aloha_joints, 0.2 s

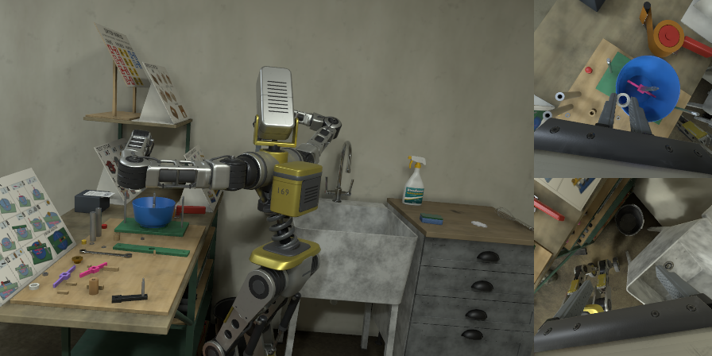R joints 3 115 22 116 -57 99 -147, 308 -349 298, 0 0 -100, 0 -100 0, 110. L joints 90 63 -77 110 -90 79 11, 474 238 193, 32 -23 -92, -58 -81 0, 22. Torso joints 414. Base. Camera -757 1244 580, 54 -82 -20, -82 -56 9
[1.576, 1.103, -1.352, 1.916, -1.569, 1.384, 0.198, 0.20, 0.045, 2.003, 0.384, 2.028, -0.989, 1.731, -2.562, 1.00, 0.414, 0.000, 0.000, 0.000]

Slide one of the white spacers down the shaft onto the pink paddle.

[1.587, 1.037, -1.348, 1.927, -1.584, 1.399, 0.276, 0.00, 0.045, 2.003, 0.385, 2.028, -0.988, 1.731, -2.561, 1.00, 0.414, 0.000, 0.000, 0.000]
